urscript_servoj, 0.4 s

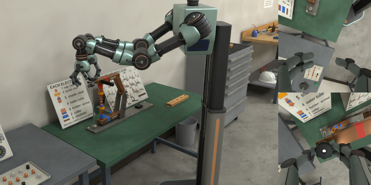R joints 51 -13 54 -9 -106 166, 644 -115 372, 0 0 -100, -92 -38 0, 42, tips 0 -32 145, 12 26 147, -12 28 147. L joints 55 -7 56 -4 -111 -26, 656 179 414, 0 1 -100, -87 49 1, 49, tips 0 33 129, 12 -32 130, -12 -32 130. Torso joints 935. Base. Camera 468 1647 940, -6 -93 -36, -100 7 -1
servoj([0.8911, -0.2346, 0.9428, -0.1515, -1.8427, 2.8898]) # right
rq_move(169) # right
set_thumb([0.000, -0.032, 0.145]) # right
set_index([0.012, 0.026, 0.147]) # right
set_middle([-0.012, 0.028, 0.147]) # right
servoj([0.9571, -0.1144, 0.9797, -0.0768, -1.9389, -0.4497]) # left
rq_move(157) # left
set_thumb([0.000, 0.033, 0.129]) # left
set_index([0.012, -0.032, 0.130]) # left
set_middle([-0.012, -0.032, 0.130]) # left
set_torso([0.935])
set_base([0.000, 0.000, 0.0000])

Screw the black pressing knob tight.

servoj([0.8918, -0.2353, 0.9406, -0.1499, -1.8418, 2.8912]) # right
rq_move(128) # right
set_thumb([0.000, -0.039, 0.145]) # right
set_index([0.012, 0.040, 0.147]) # right
set_middle([-0.012, 0.038, 0.147]) # right
servoj([0.9585, -0.1142, 0.9768, -0.0765, -1.9377, -0.4495]) # left
set_thumb([0.000, 0.034, 0.130]) # left
set_middle([-0.012, -0.033, 0.130]) # left
set_base([0.000, 0.000, -0.0004])
